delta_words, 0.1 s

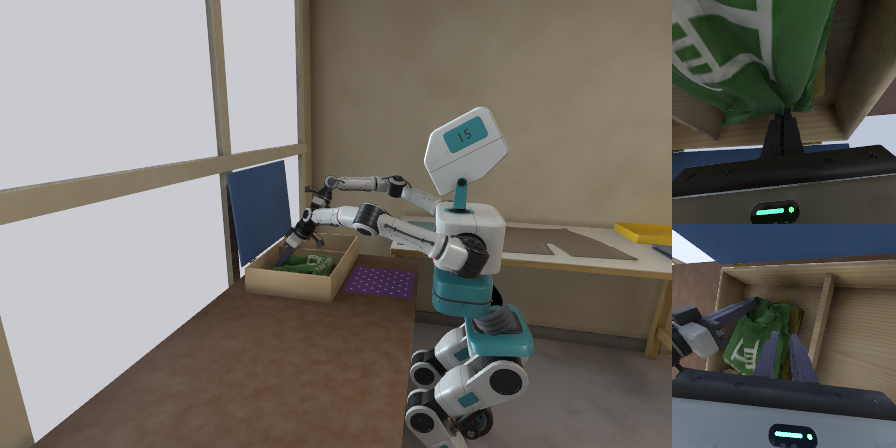R -122 477 1502, -38 84 -39, 16 47 87, 20. L -221 545 1373, -54 80 25, -31 9 -95, 2. Base. Camera 631, 0 27 96, 100 0 0

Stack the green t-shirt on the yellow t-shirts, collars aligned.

R right 0 L left 2 up 9 near 4 close 2 B500500500
